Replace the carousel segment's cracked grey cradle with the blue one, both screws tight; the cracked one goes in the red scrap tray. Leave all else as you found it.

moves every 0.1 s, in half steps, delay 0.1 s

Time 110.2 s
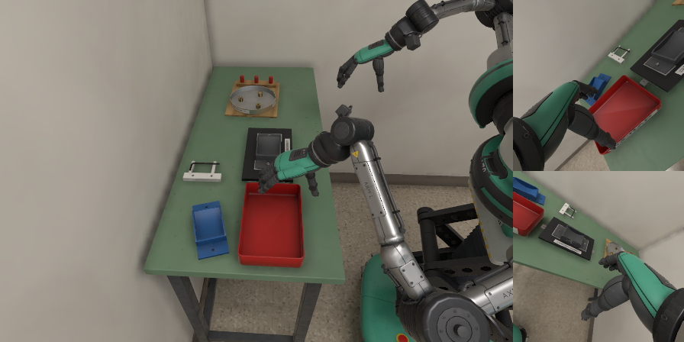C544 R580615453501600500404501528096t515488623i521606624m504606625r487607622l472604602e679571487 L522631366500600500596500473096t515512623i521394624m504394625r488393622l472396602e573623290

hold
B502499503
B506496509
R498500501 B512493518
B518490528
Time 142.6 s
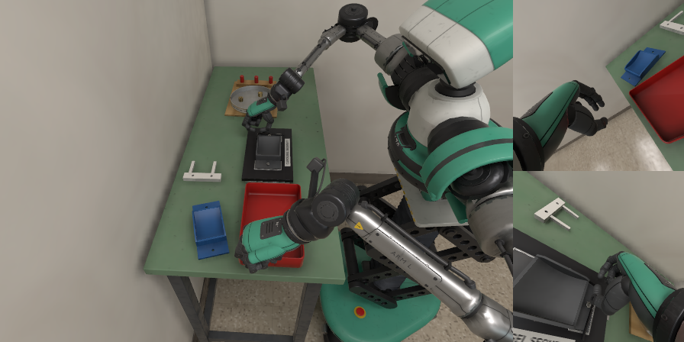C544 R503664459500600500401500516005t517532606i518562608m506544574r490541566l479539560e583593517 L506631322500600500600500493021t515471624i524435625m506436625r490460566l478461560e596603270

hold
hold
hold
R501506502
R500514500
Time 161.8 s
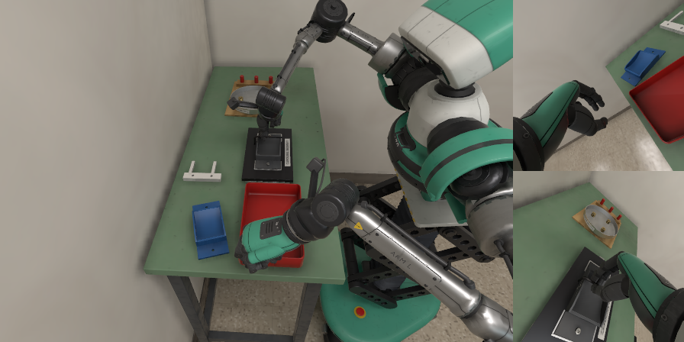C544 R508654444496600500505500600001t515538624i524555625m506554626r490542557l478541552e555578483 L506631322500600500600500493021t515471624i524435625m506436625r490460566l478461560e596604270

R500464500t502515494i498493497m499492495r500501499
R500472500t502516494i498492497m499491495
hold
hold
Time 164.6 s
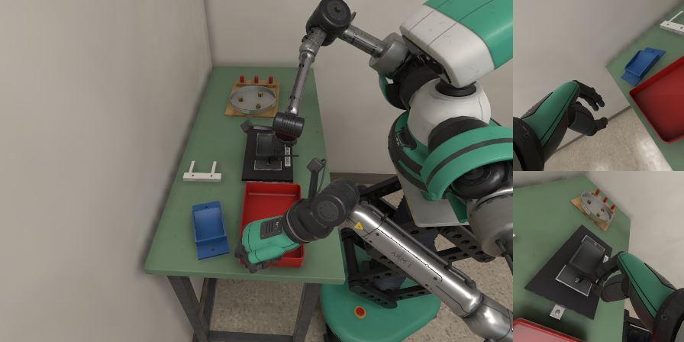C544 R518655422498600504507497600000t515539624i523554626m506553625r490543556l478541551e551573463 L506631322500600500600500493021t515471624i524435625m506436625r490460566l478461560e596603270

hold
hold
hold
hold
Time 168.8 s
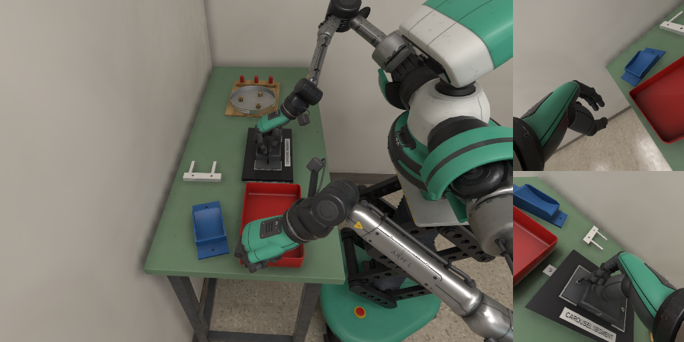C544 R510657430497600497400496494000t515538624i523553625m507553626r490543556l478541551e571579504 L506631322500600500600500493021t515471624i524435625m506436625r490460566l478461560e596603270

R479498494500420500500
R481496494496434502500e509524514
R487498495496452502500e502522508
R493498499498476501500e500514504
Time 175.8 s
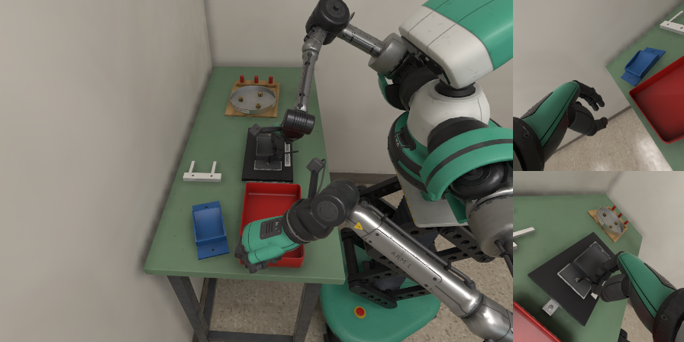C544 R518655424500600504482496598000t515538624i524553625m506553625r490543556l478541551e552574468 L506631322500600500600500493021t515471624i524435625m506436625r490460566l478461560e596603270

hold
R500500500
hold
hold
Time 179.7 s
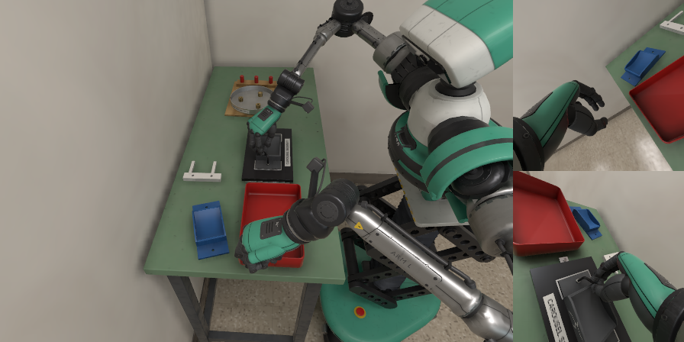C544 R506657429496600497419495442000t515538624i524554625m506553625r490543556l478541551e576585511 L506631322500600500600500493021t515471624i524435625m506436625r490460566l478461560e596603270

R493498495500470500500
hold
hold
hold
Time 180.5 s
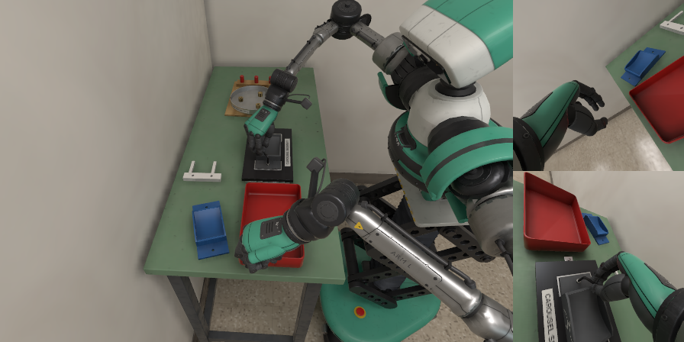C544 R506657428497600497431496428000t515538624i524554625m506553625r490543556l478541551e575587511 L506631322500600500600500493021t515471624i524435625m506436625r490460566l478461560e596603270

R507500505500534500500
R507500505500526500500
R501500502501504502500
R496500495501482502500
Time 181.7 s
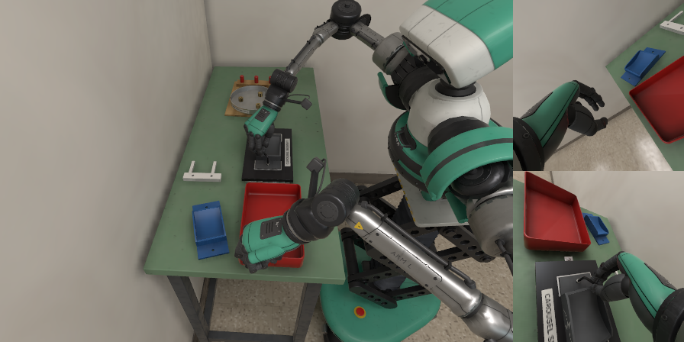C544 R505657428497600498431496428000t515538624i524554625m506553625r490543556l478541551e575587510 L506631322500600500600500493021t515471624i524435625m506436625r490460566l478461560e596603270

R494500492497460499500
R492500488499438498500e473548491
R492500484501424497500
R495500480499414498500
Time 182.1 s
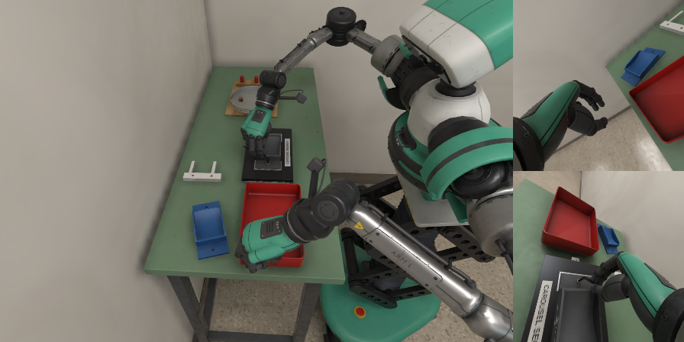C544 R504657426499600496459496409000t515538624i524554625m506553625r490543556l478541551e572593510 L506631322500600500600500493021t515471624i524435625m506436625r490460566l478461560e596603270

R498498477499408498500
R501500475499406498500e435526429
R506500475500406500500e437514420
R509500478500408500500e443510414
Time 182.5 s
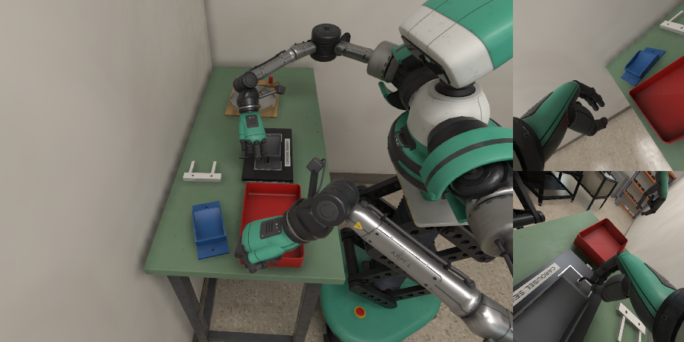C544 R504657421504600496525495403000t515538624i524554625m506553625r490543556l478541551e559601499 L506631322500600500600500493021t515471624i524435625m506436625r490460566l478461560e596603270

R513500480500408500500e450508411
R516502483501408502500e460504413
R520502486501408502500e467496414
R518500491503422501500e477490429
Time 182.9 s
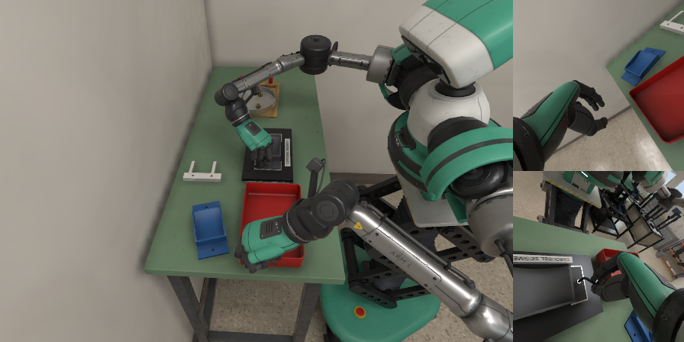C544 R507657417505600498581495442000t515538624i524553625m506553625r490543556l478541551e548603480 L505631322500600500600500493021t515471624i524435625m506436625r490460566l478461560e596603270

R515500495503442501500e488488452
R508500498503468501500e494496474
R503500501503488501500
hold
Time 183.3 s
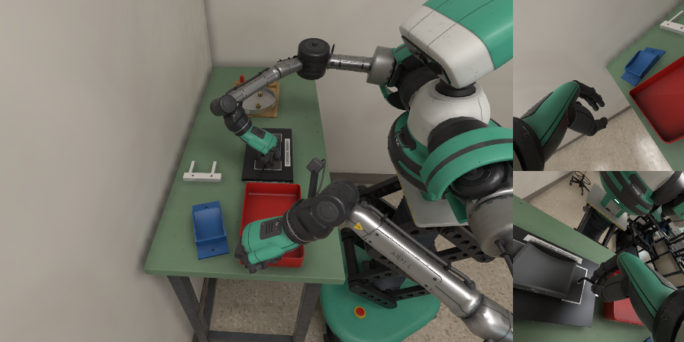C544 R509657415505600501597495474000t515538624i524553625m506553625r490543556l478541551e545601469 L506631322500600500600500493021t515471624i524435625m506436625r490460566l478461560e596603270

hold
hold
R498498501
R498496501
R501492502
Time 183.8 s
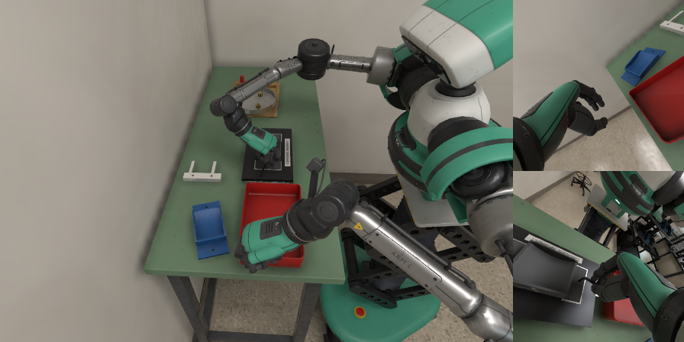C544 R509657416505600502597495475000t515538624i524553625m506553625r490543556l478541551e545601469 L506631322500600500600500493021t515471624i524435625m506436625r490460566l478461560e596603270

R502490499
R500488500500504500500
R496488502500522500500
R491488504500546500500
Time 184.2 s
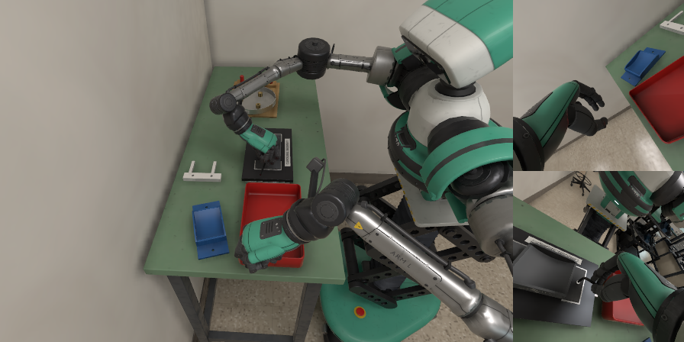C544 R509655416505600502596495474000t515538624i524553625m506553625r490543556l478541551e545601469 L506631322500600500600500493021t515471624i524435625m506436625r490460566l478461560e596603270

R485490510500576500500e521494566
R481492516500602500500e536490593
R484492521497614499500e551488611
R489492523497618499500e566484613
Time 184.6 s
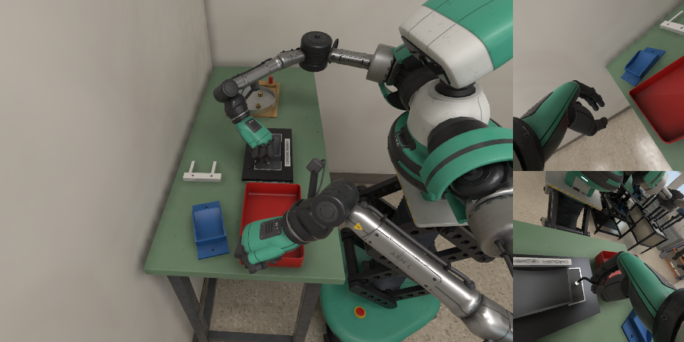C544 R506653417505600500570497428000t515538624i524553625m506553625r490543556l478541551e549600482 L505631322500600500600500493021t515471624i524435625m506436625r490460566l478461560e596603270

R497494526498618501500e576478606
R501492526498614501500e582466591
R509494522498602501500
R511496517498588501500
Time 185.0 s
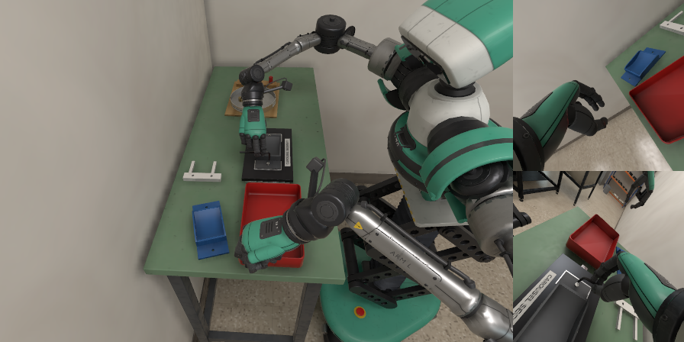C544 R504652423503600497491497400000t515538624i524553625m506553625r490543556l478541551e564594503 L506631322500600500600500493021t515471624i524435625m506436625r490460566l478461560e596603270

R513500514498580501500
R514500511498574501500e537450513
R516500510499570498500e527466509
R518500509499568498500t502516494m499492496e513502509
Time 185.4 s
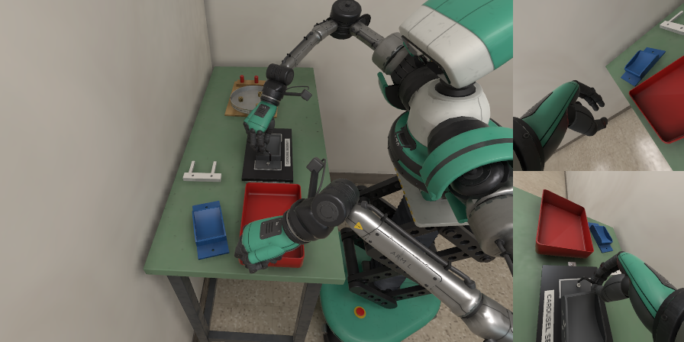C544 R507652426499600495435496424000t515538624i524553625m506553625r490543556l478541551e575585510 L506631322500600500600500493021t515471624i524435625m506436625r490460566l478461560e596603270

R520500510500576500500e501534511
R520498508500586500500e482538500
R522498505500596500500e459514475
R528502498502606499500e435484443
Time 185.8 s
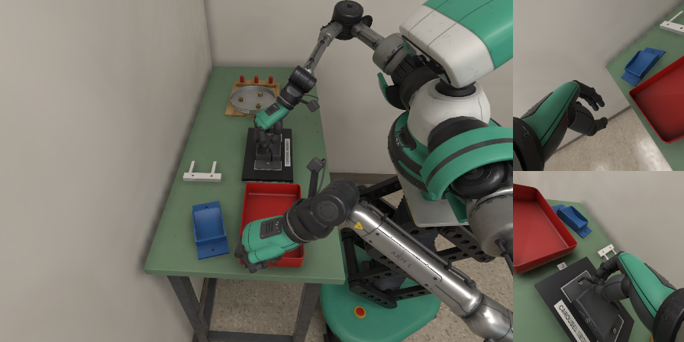C544 R511652428497600496405496471000t515538624i524554625m506553625r490543556l478541551e576589512 L506631322500600500600500493021t515471624i524435625m506436625r490460566l478461560e596603270

R531500491502614499500e417474416
R531500485501618497500e413468389 Le500500500
R528500480503618496500e419474375
R525500474505616496500e438454363
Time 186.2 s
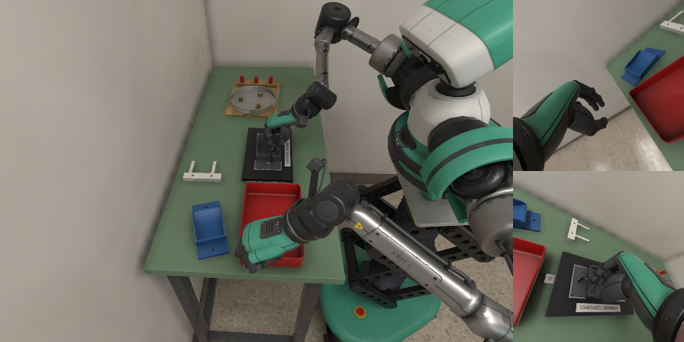C544 R517652427494600498413496550000t515538624i524554625m506553625r490543556l478541551e561585496 L506631322500600500600500493021t515471624i524435625m506436625r490460566l478461560e596603270

R524502473503608496500e466436370
R516498479503584496500e488442397
R510498484503554496500e498462432
R505498493501526497500e501480466
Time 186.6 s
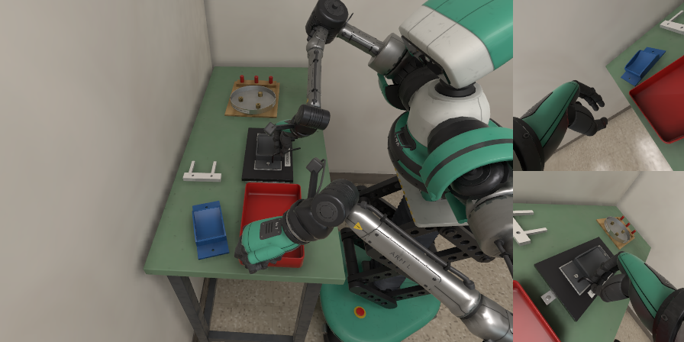C544 R521652422495600503471495596000t515538624i524554625m506553625r490543556l478541551e552574471 L506632321500600500600500493021t515471624i524435625m506436625r490460566l478461560e596603270

hold
R500498500
hold
hold
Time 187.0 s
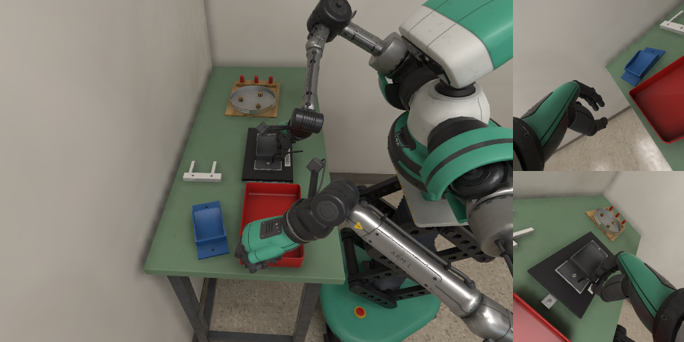C544 R522652421496600504483495598000t515538624i524554625m506553625r490543556l478541551e553572467 L506631322500600500600500493021t515471624i524435625m506436625r490460566l478461560e596603270

hold
hold
R487510511501500497500
R477520518500498496500
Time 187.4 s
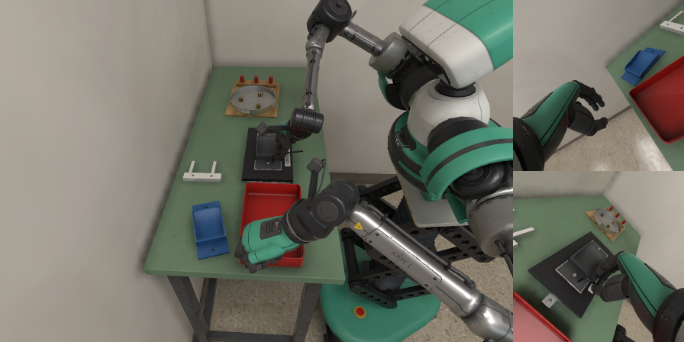C544 R521652421497600504482495598000t515538624i524554625m506553625r490543556l478541551e552572467 L506631322500600500600500493021t515471624i524435625m506436625r490460566l478461560e596603270

R479518517501498497500
R489510510
R496502502
R500498500500500500500
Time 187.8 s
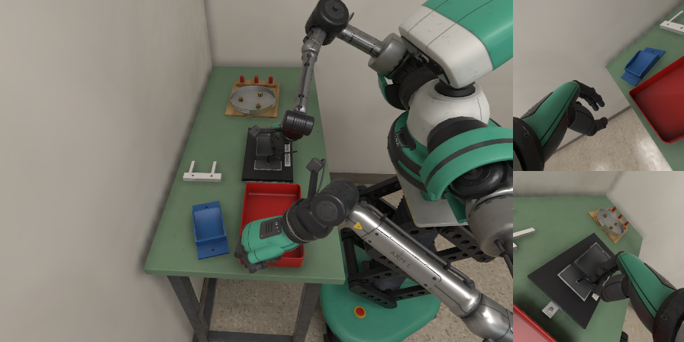C544 R518655424499600505481495598000t515538624i524554625m506553625r490543556l478541551e552574468 L505631322500600500600500493021t515471624i524435625m506436625r490460566l478461560e596603270

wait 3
R500500500
hold
hold
R501500502
R502502504
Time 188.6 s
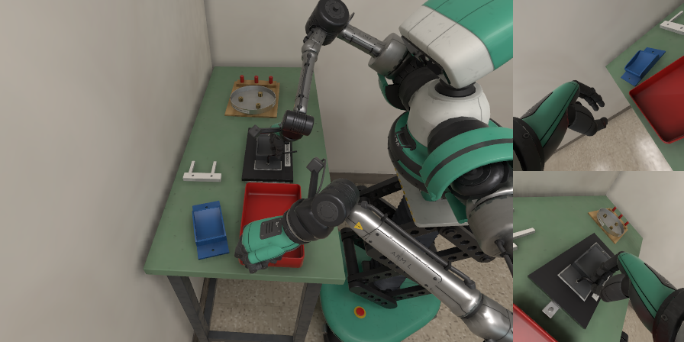C544 R518655424499600505481495598000t515538624i524554625m506553625r490543556l478541551e552574468 L506631322500600500600500493021t515471624i524435625m506436625r490460566l478461560e596603270

R502504504
hold
R500502500500506500500
R501500497500510500500
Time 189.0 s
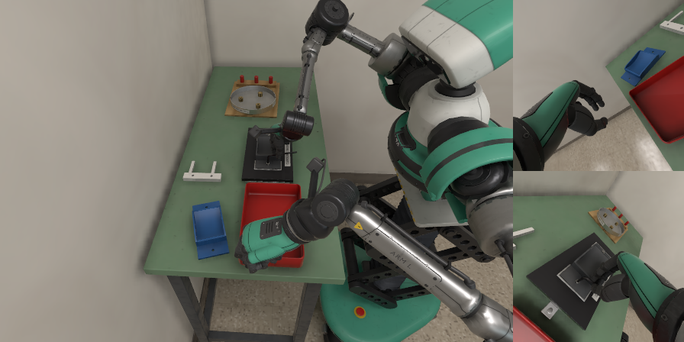C544 R518656425499600505482495598000t515538624i524553625m506553626r490543556l478541551e552574468 L506631322500600500600500493021t515471624i524435625m506436625r490460566l478461560e596603270

R502500499499500498500
R501500502500492500500
R500500500500504500500
R500502496500516500500
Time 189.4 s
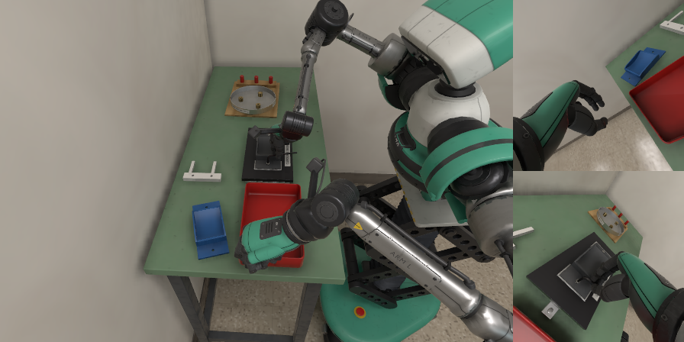C544 R518656425499600505482495598000t515538624i524553625m506553626r490543556l478541551e551575468 L506631322500600500600500493021t515471624i524435625m506436625r490460566l478461560e596603270

R499502498500502500500
R500502504500482500500
R499502503500494500500
R501502497500514500500
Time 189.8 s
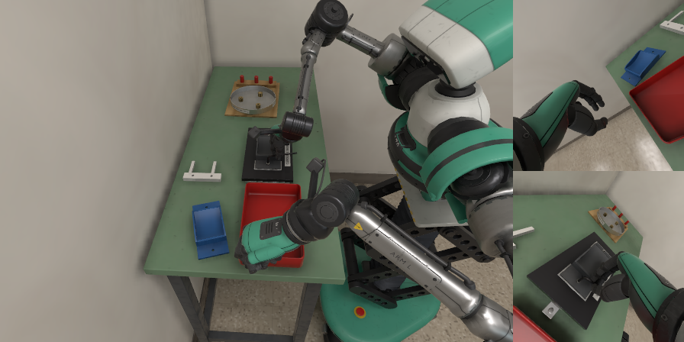C544 R518657425499600505481495598000t515538624i524554625m506553626r490543556l478541551e551575468 L506631322500600500600500493021t515471624i524435625m506436625r490460566l478461560e596603270

R499500498500508500500t501516494e498498487
R498500501500488500500
R498500505500476500500
R497500508500476500500
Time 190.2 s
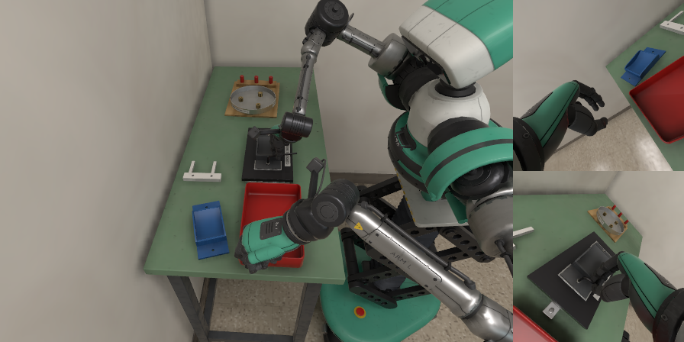C544 R518657424499600505481495598000t515538624i524554625m506553626r490543556l478541551e551575468 L506631321500600500600500493021t515471624i524435625m506436625r490460566l478461560e596603270

R498500505500484500500
hold
hold
hold
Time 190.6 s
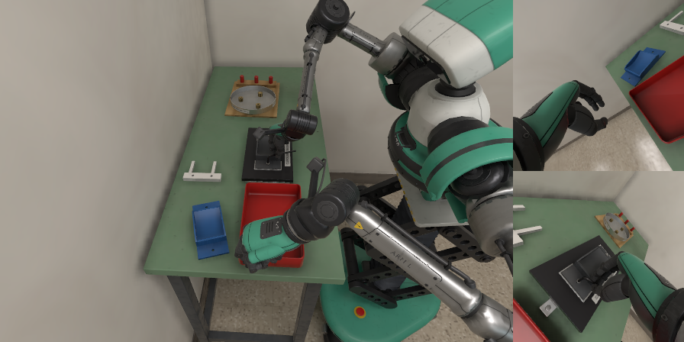C544 R518657425498600505471495596000t515538624i524554625m506553626r490543556l478541551e552574470 L506631322500600500600500493021t515471624i524435625m506436625r490460566l478461560e596603270

hold
R498500505500480500500
R496500511500458500500
R492500515499434503500e526482550
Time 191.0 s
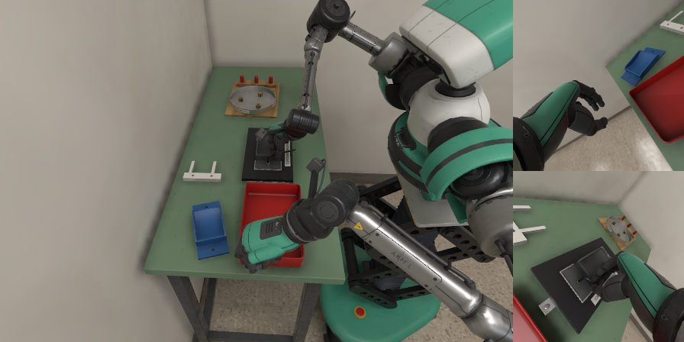C544 R517657426498600505462495592000t515538624i524554625m506553626r490543556l478541551e553573471 L506631322500600500600500493021t515471624i524435625m506436625r490460566l478461560e596603270

R486500518499418503500e537482567
R484500517499410503500e546490580
R483500515499408503500e552502588
R480500510498406501500e555520596
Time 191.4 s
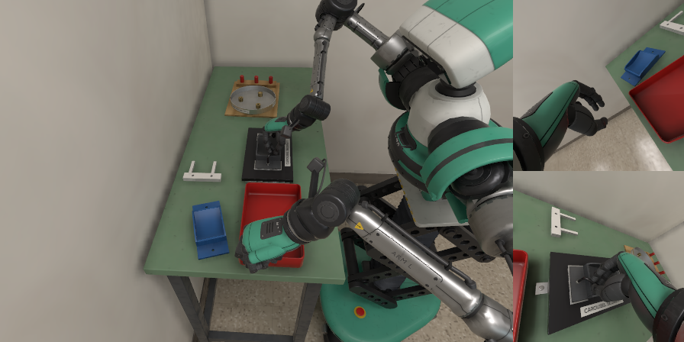C544 R514657429495600502416495554000t514539624i524553625m506553626r490543556l478541551e560570485 L506631322500600500600500493021t515471624i524435625m506436625r490460566l478461560e596603270

R478498506498406501500e556558606
R478500504498408501500e554568594
R477500502498410501500e547564570
R479500497498416501500e536542547
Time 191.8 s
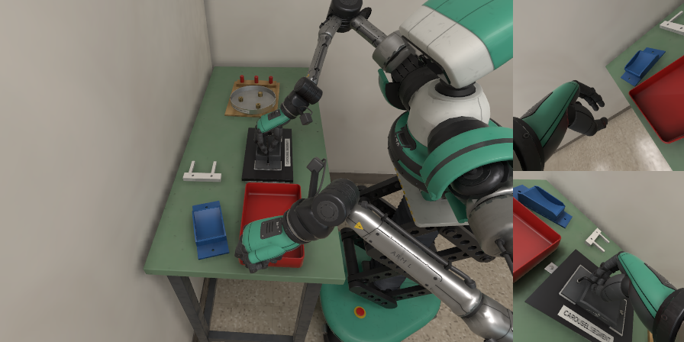C544 R510657430496600498401496487000t515539624i524554625m506553626r490543556l478541551e572579505 L506631322500600500600500493021t515471624i524435625m506436625r490460566l478461560e596603270

R481500494498424501500
R485500492498430501500
R484498490498434501500
R486498489498436501500e484542503
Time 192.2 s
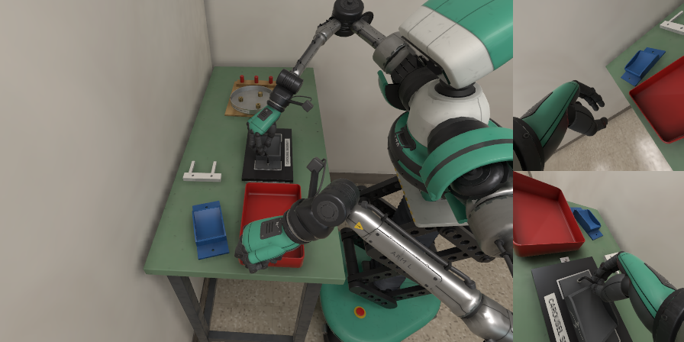C544 R506657429498600496423496436000t515539624i524554625m506553626r490543556l478541551e576585511 L506631322500600500600500493021t515471624i524435625m506436625r490460566l478461560e596603270

R488498488498432501500e475570499
R489500487500424500500e465576488
R491498482500416500500
R496498478498410501500
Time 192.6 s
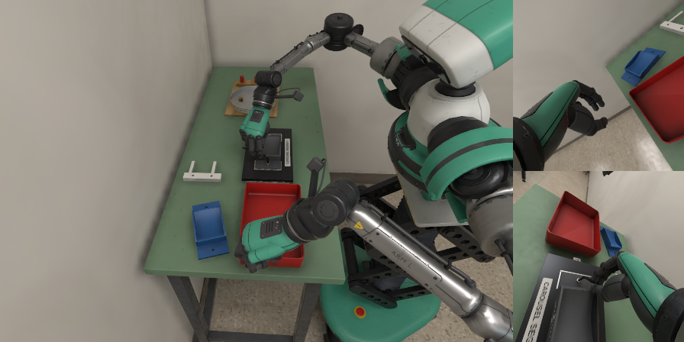C544 R504657426501600495466496406000t515539624i524554625m506553626r490543556l478541551e571597510 L506631322500600500600500493021t515471624i524435625m506436625r490460566l478461560e596603270

R499498474498406501500i498491496
R503500474500406500500e434518423
R507500477502406499500e435508412
R512500479502406499500e445506409
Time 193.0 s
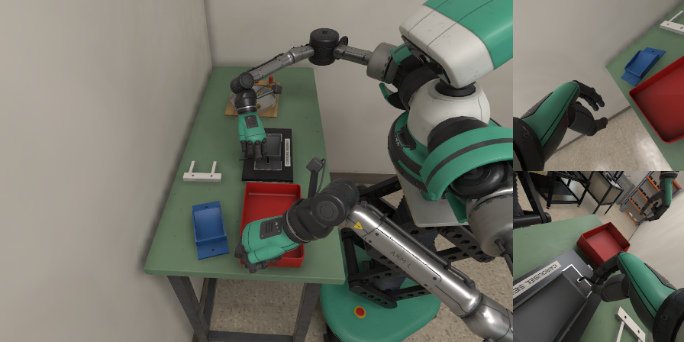C544 R504657421504600496533495406000t515538624i524554625m506553625r490543556l478541551e558604497 L505631322500600500600500493021t515471624i524435625m506436625r490460566l478461560e596603270

R516500479500406500500e452504405
R518500482500406500500e462494407
R518500487503414501500e471490418
R516500492503432501500e482492440
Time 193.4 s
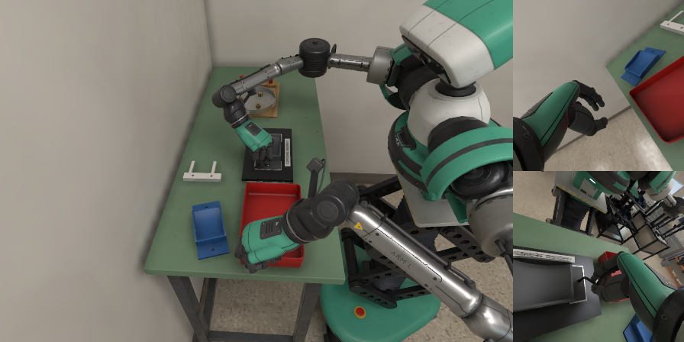C544 R507657417506600499586494449000t515538624i524554625m506553625r490543556l478541551e547604477 L506631322500600500600500493021t515471624i524435625m506436625r490460566l478461560e596603270

R512500497502454499500
R506500499500478500500
hold
hold
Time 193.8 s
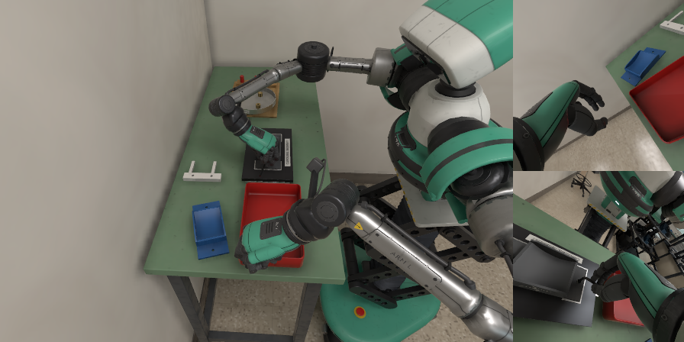C544 R509657416506600501597494475000t515538624i524554625m506553625r490543556l478541551e545603469 L506631322500600500600500493021t515471624i524435625m506436625r490460566l478461560e596603270

hold
hold
R502498499
R502496499
R502492499
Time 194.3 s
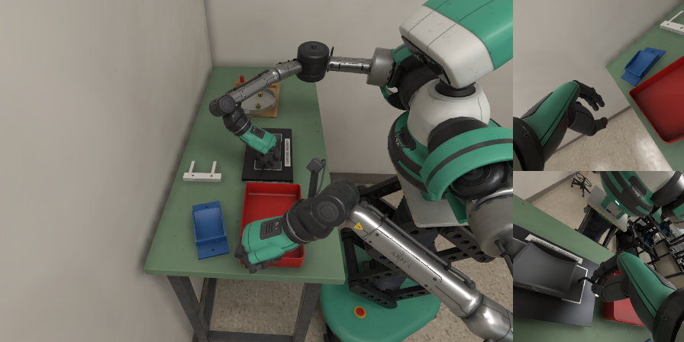C544 R509656416506600501597494475000t515538624i524554625m506553625r490543556l478541551e545603469 L506631322500600500600500493021t515471624i524435625m506436625r490460566l478461560e596603270

R502488499
R500486500500504500500
R496488502502522499500
R491490504500546500500
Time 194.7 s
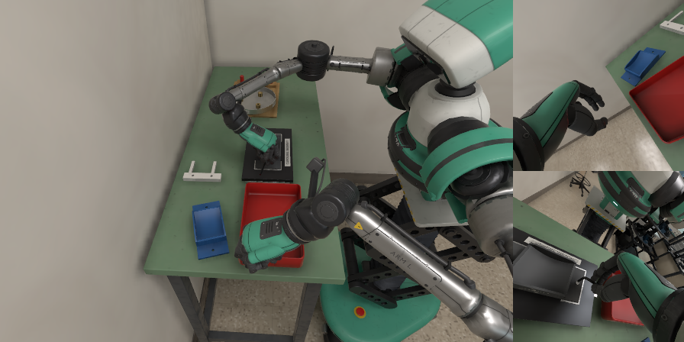C544 R509654415506600501596494472000t515538624i524554625m506553626r490543556l478541551e545602469 L506631322500600500600500493021t515471624i524435625m506436625r490460566l478461560e596603270

R485492510500576500500e522496567
R481492516500602500500e538492597
R484492521500614500500e552490612
R490492525497618499500e564488613
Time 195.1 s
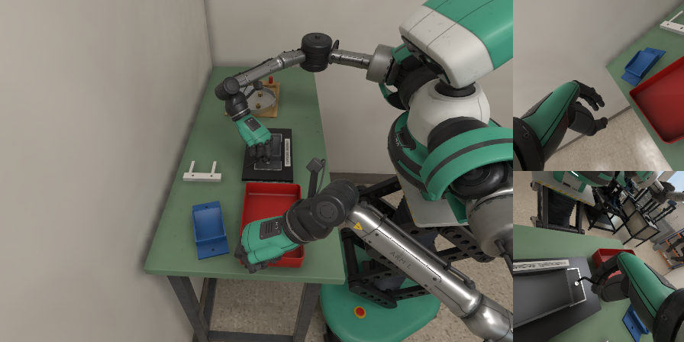C544 R505653418505600499562496422000t515538624i524554625m506553626r490543556l478541551e549602482 L505631322500600500600500493021t515471624i524435625m506436625r490460566l478461560e596603270

R495492527498618501500e576480607
R501492526498614501500e584470595
R509496522498602501500
R511498517498588501500e561460548
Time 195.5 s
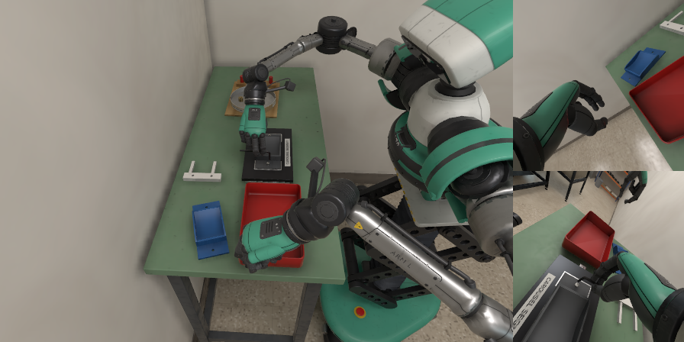C544 R505652423502600496482496402000t515538624i524554625m506553626r490543556l478541551e564597504 L506631322500600500600500493021t515471624i524435625m506436625r490460566l478461560e596603270

R511498514498580501500e550450529 Le501500502
R515498513498576501500
R518500509499572498500e527478514
R518502509499570498500e512510512
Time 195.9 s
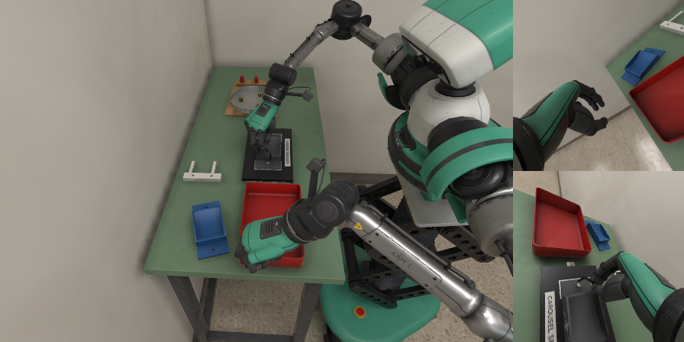C544 R507652426498600495431495428000t515538624i524554625m506553626r490543556l478541551e575588511 L506631322500600500600500493021t515471624i524435625m506436625r490460566l478461560e596603270

R518500509500576500500e499514503
R519498506500584500500e487494491
R523500502500590500500
R528502498502600499500
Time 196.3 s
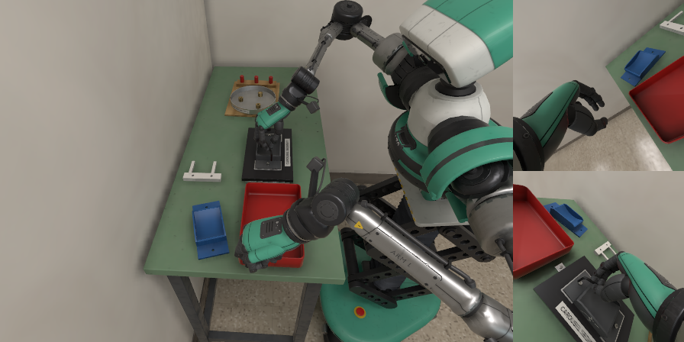C544 R512652428496600496401495487000t515538624i524554625m506553626r490543556l478541551e574588510 L506632322500600500600500493021t515471624i524435625m506436625r490460566l478461560e596604270

R528498493502612499500e420472417
R529500486501618497500e411470390
R529500482503618496500e416482376
R528502475505616496500e435466365
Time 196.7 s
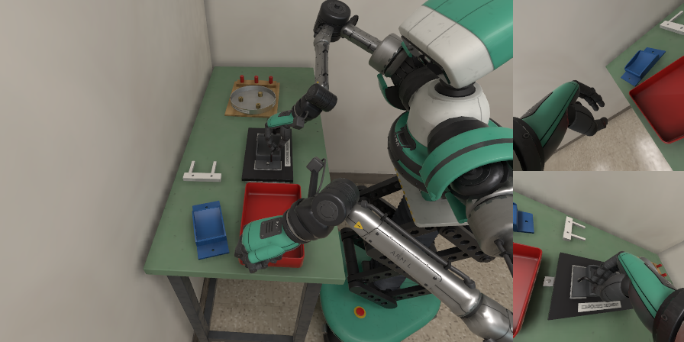C544 R517652426494600499418496557000t515538624i524554625m506553626r490543556l478541551e562583496 L506631322500600500600500493021t515471624i524435625m506436625r490460566l478461560e596603270

R524502471503610496500e462440367
R515498475503586496500e486440389
R510496484503556496500e499456425
R507500492501528497500e500482464
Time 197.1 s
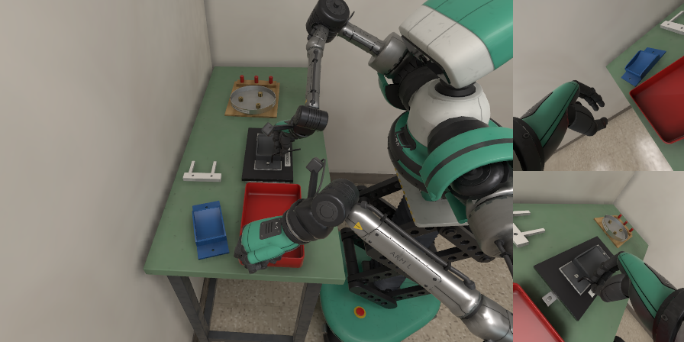C544 R521652421496600504474495596000t515538624i524554625m506553626r490543556l478541551e553574471 L505631321500600500600500493021t515471624i524435625m506436625r490460566l478461560e596603270

hold
hold
R500498500
hold
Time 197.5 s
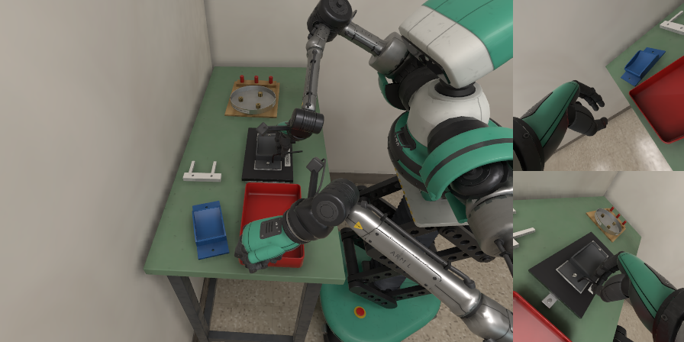C544 R521652421496600505481495598000t515538624i524554625m506553626r490543556l478541551e553571466 L506631322500600500600500493021t515471624i524435625m506436625r490460566l478461560e596603270

hold
hold
R487510511500500496500
R476518520501500493500
R479516517501500493500
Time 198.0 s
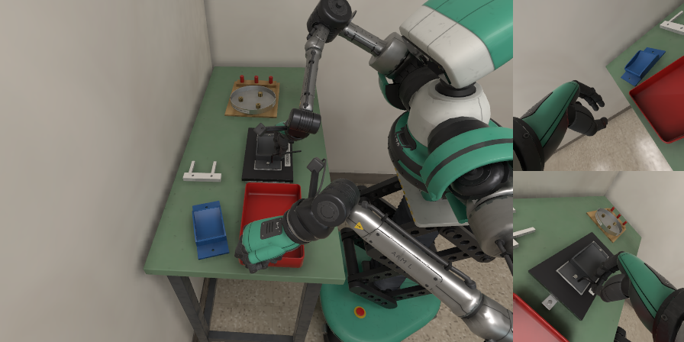C544 R520653422499600505481495598000t515538624i524554625m506553626r490543556l478541551e552572467 L506631322500600500600500493021t515471624i524435625m506436625r490460566l478461560e596603270

R489510510
hold
hold
R500498500
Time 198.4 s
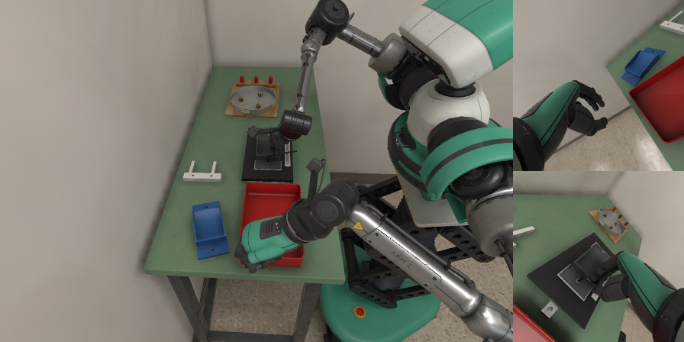C544 R518655424501600505481495598000t515538624i524554625m506553626r490543556l478541551e552574468 L506631322500600500600500493021t515471624i524435625m506436625r490460566l478461560e596603270

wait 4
R501500502
R501502502
R501504502
hold
